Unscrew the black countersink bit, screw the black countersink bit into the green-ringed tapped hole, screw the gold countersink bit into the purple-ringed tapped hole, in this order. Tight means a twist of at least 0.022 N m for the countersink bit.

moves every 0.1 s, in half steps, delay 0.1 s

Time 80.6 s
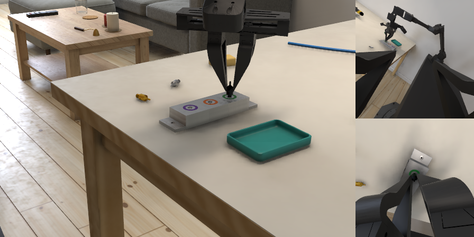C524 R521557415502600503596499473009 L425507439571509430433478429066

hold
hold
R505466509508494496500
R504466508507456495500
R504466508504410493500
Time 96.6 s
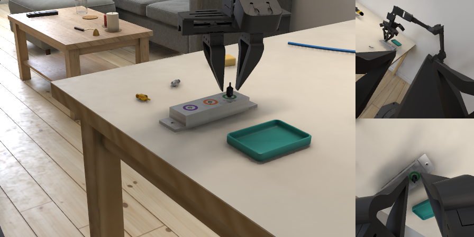C524 R521558416502600503592497538022 L425507439571509430433478429066

R504452508505352488500
R504454508505354488500
R504454508505352488500
R504454508505352488500
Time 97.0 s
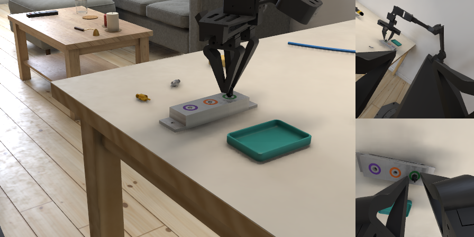C524 R521558416502600503530496595022 L425507439571509430433478429066

R504454508505352488500
R504454508505354488500
R505454509505352488500
R505452509505352488500
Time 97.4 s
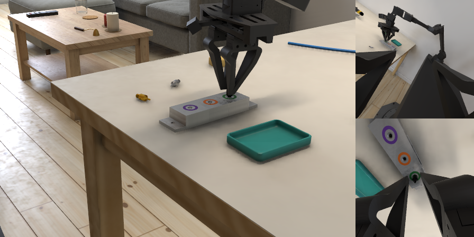C524 R521558416502600503446498584022 L425507439571509430433478429066

R505452509505352488500
R505452509505352488500
R505452509505352488500
R504454508505352488500
